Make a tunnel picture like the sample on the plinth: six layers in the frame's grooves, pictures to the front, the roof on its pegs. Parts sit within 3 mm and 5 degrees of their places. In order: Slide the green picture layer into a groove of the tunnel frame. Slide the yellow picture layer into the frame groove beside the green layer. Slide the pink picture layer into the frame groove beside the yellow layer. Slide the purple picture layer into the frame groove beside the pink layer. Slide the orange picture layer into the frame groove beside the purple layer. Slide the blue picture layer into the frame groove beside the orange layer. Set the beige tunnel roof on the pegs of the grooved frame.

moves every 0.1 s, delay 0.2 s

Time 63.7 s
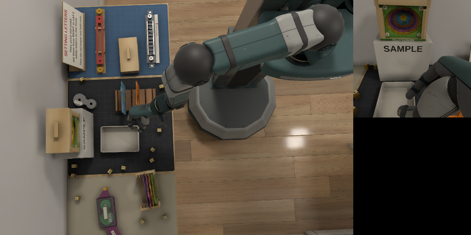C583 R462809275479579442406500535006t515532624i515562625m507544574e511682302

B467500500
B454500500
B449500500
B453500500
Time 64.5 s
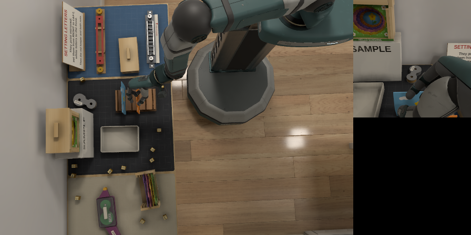C583 R461809303479579442406500535006t515532624i515562625m507544574e510682327

hold
hold
hold
hold
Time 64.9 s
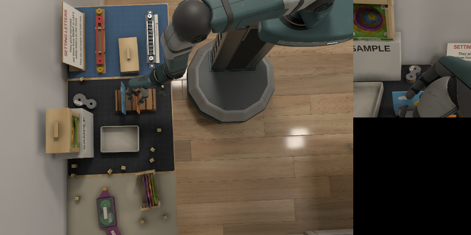C583 R461809302479579442406500535006t515532624i515562625m507544574e510682329

hold
R500510498t500504500i501495500
R500519498
R500522499i501494500
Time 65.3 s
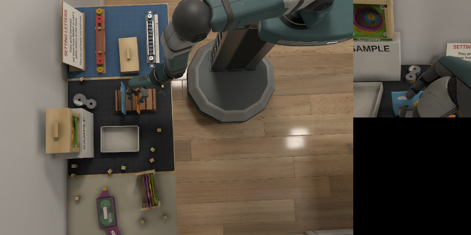C583 R461809302479579442406500535006t515532624i515562626m507544574e510682329

R500519499t499503500i500494500
R500511500t499503500i500495500
Rt500503500i501495499
Rt500504500
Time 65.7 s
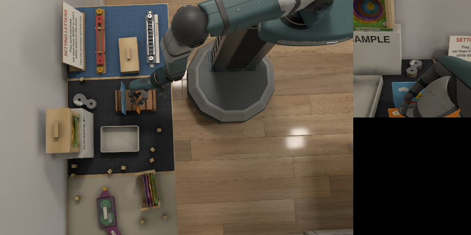C583 R461818302479579442406500534000t515536624i516555626m507544574e509690328

R501500500t501500500
Rt501505498i501494498m500500499
Rt501509496i501489496m500500497
R500500500t501512495i502487495
R500499500m500500497
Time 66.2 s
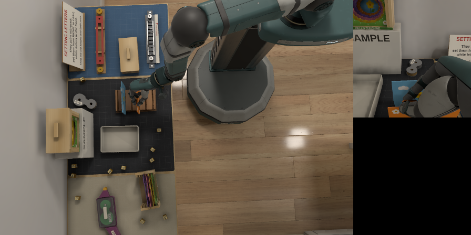C583 R461818302479579442406500534000t515538624i517552625m507544574e509691328

R500491500t502511496m500500497
R500481500m500500497
R500467500m500500497
R500458500
